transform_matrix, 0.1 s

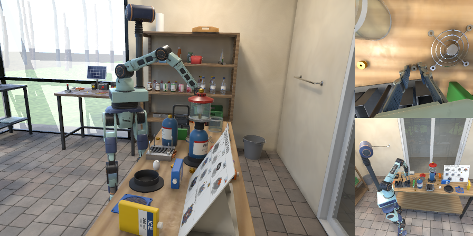R 394 442 27, 0 0 -100, 97 -23 0, 29. Base. Camera 1916 -292 573, -90 35 -26, 35 94 3
matrix: 0.230 0.973 0.004 0.394 0.973 -0.230 -0.002 0.442 -0.001 0.005 -1.000 0.027; gripper: 0.029
base: 0.000 0.000 0.000

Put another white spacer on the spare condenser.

matrix: 0.230 0.973 0.004 0.393 0.973 -0.230 -0.002 0.442 -0.001 0.005 -1.000 0.027; gripper: 0.010
